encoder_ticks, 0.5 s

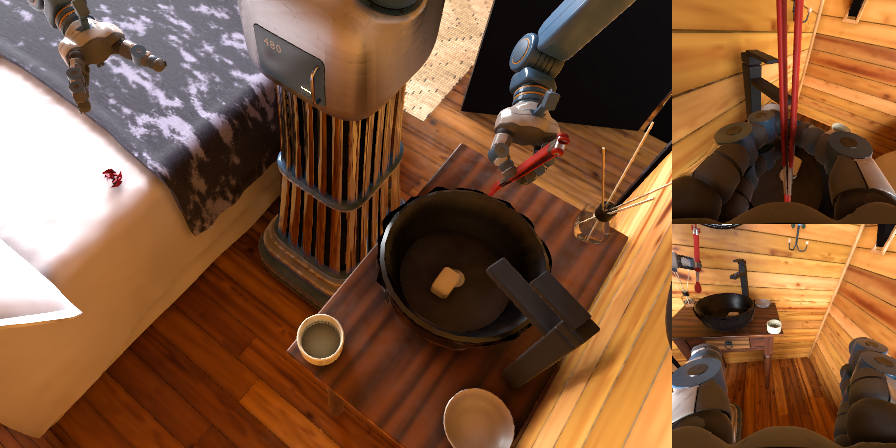R joints 30 51 4 105 62 60 -71, 467 -125 352, 21 94 -27, 98 -20 6, 115, tips 0 -72 116, 15 70 117, -15 70 117. L joints 111 50 10 132 -76 -78 79, 165 502 294, 88 41 -23, 45 -87 19, 7, tips 0 20 114, 15 -9 118, -15 -10 115. Torso joints 469. Camera 742 565 978, -39 -31 -87, -62 79 0
2387,2633,2095,3243,2750,2734,1238,115,0,-72,116,15,70,117,-15,70,117,3307,2620,2166,3551,1187,1158,2952,7,0,20,114,15,-9,118,-15,-10,115,469

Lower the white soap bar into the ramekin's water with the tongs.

2387,2633,2095,3243,2750,2735,1238,115,0,-72,116,15,70,117,-15,70,117,3213,2759,2157,3319,1025,1170,2972,0,0,14,111,15,-2,115,-14,-4,112,469
